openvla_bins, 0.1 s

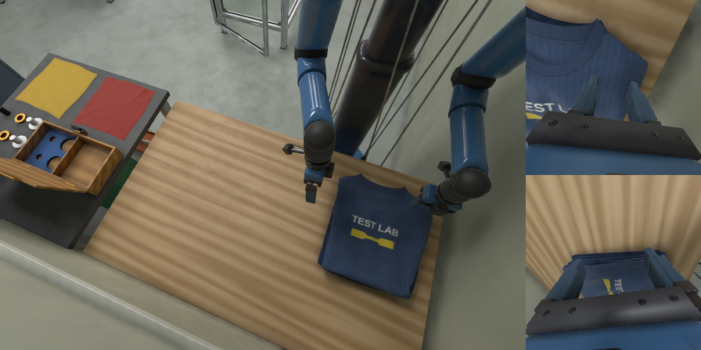R 160 32 829, 11 56 82, 34 -80 50, 93. L 506 103 855, 4 37 93, 94 30 -16, 46. Base. Camera 1759, -4 -37 -93

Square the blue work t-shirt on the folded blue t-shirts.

128 128 128 128 128 128 252 128 129 130 128 128 128 124 128 128 128
